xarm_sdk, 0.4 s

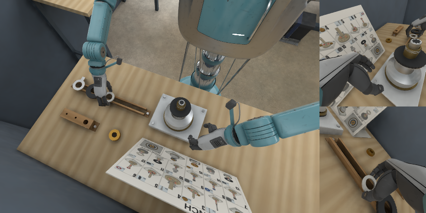R 455 -391 35, 0 0 -100, 97 26 0, 51, tips 15 11 124, 21 79 125, 4 76 126. L 478 46 122, -37 -31 -87, -86 47 20, 54, tips 15 -12 124, 21 -81 125, 5 -81 126. Base. Camera 643 -20 725, -32 -17 -93, -39 92 -4
right.set_servo_cartesian([454.8, -391.1, 34.7, 180.0, 0.1, 105.1])
right.set_gripper_position(452)
right.move_thumb(14.9, 11.4, 124.5)
right.move_index(20.9, 78.6, 125.3)
right.move_middle(4.2, 76.3, 125.6)
left.set_servo_cartesian([478.0, 45.9, 121.5, 167.2, -26.5, -112.9])
left.set_gripper_position(481)
left.move_thumb(15.4, -12.1, 124.2)
left.move_index(21.2, -81.5, 125.2)
left.move_middle(4.5, -81.4, 125.7)
base.move(0.0, 0.0, 0.0)

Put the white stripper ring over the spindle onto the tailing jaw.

right.set_servo_cartesian([454.9, -389.8, 41.7, 180.0, 0.1, 105.1])
right.set_gripper_position(287)
right.move_thumb(16.0, 27.9, 122.5)
right.move_index(21.1, 67.9, 124.1)
right.move_middle(4.2, 73.2, 124.5)
left.set_gripper_position(486)
left.move_thumb(15.7, -12.1, 123.9)
left.move_index(21.2, -81.6, 125.2)
left.move_middle(4.5, -80.7, 125.6)
base.move(0.2, -0.1, 0.0)
